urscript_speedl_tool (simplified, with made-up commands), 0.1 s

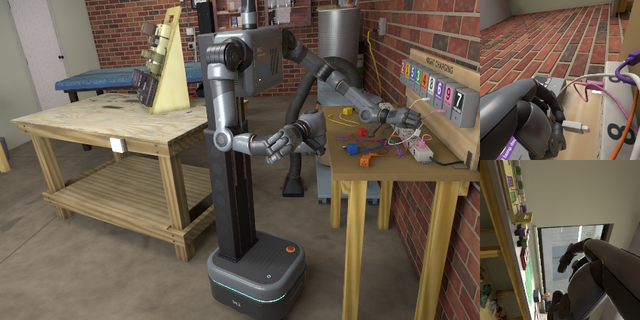R 41 383 881, -85 49 -21, -5 -47 -88, 16, tips 17 24 107, 26 69 109, 6 44 75, -13 40 67. L 699 482 1338, 87 38 -32, 2 61 79, 0, tips 14 -38 108, 24 -50 110, 6 -44 70, -13 -41 62. Base. Camera 1438, -3 39 92, 100 8 0

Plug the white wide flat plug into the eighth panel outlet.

right: speedl(in_tool([0.000, 0.000, 0.000, 0.00, 0.00, 0.00]), a=5)
right: rq_move(213)
right: set_thumb([0.000, 0.000, 0.000])
right: set_index([0.000, 0.000, 0.000])
right: set_middle([0.000, 0.000, 0.000])
right: set_ring([0.000, 0.000, 0.000])
left: speedl(in_tool([0.008, 0.004, 0.006, 0.00, 0.00, 0.00]), a=5)
left: rq_move(255)
left: set_thumb([0.000, 0.000, 0.000])
left: set_index([0.000, 0.000, 0.000])
left: set_middle([0.000, 0.000, 0.000])
left: set_ring([0.000, 0.000, 0.000])
set_base([0.000, 0.000, 0.00])
